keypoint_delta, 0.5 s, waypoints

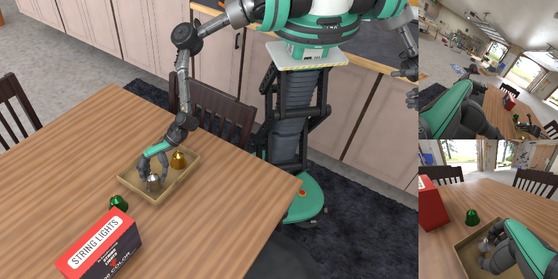R -177 881 659, -4 84 -54, -100 0 8, 44, tips 15 17 124, 21 76 125, 4 76 126, -12 70 122, -27 72 110. L 512 514 692, -94 33 5, 10 13 99, 96, tips 15 12 123, 21 -106 124, 4 -106 125, -13 -107 122, -28 -104 102. Camera 1836, 1 72 69, 100 -1 0

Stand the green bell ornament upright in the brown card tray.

R442436489519496492471497501t500487500i500512500m500513500r500519500l500516500 L500500500
